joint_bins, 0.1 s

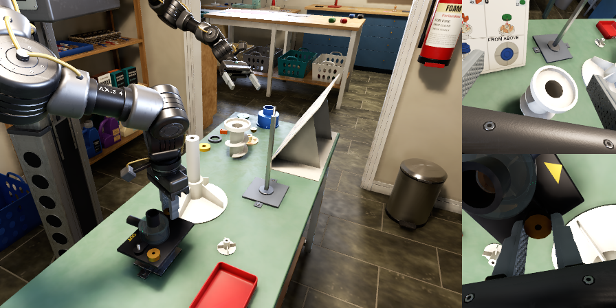R joints 43 42 -73 86 -68 -32 74, 430 -326 846, 0 0 -100, -75 66 0, 26. L joints 23 50 -48 90 -23 11 -128, 549 246 985, 53 -74 -41, -76 -63 17, 110. Torso joints 939. Base. Camera 649 -891 1356, -11 86 -51, 99 14 2

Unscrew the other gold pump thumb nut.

134 129 116 129 134 132 90 37 128 128 128 127 128 128 128 255 129 128 128 128
